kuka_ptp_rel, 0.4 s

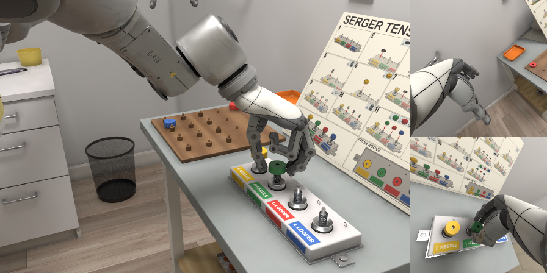R joints 110 76 -123 125 55 -59 106, 633 -325 887, -1 -1 -100, 92 -39 -1, 31, tips 15 27 134, 25 74 136, 7 75 135, -11 45 66. L joints 62 77 -23 123 79 -98 55, 584 338 1087, 0 0 -100, -100 0 0, 104, tips 9 10 133, 25 -112 135, 6 -113 135, -11 -113 131. Torso joints 571. Base. Camera 381 -900 1222, 20 89 -41, 97 -24 -4

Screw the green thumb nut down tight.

R: PTP_REL {A1 2.41, A2 4.68, A3 -3.96, A4 -5.41, A5 17.80, A6 28.99, A7 -54.04}
R: GRIP(31.2)
R: SET_ring({ring_x 0.0, ring_y -0.1, ring_z 3.0})
L: PTP_REL {A1 -0.02, A2 -0.03, A3 -0.03, A4 -0.06, A5 -0.03, A6 0.03, A7 -0.05}
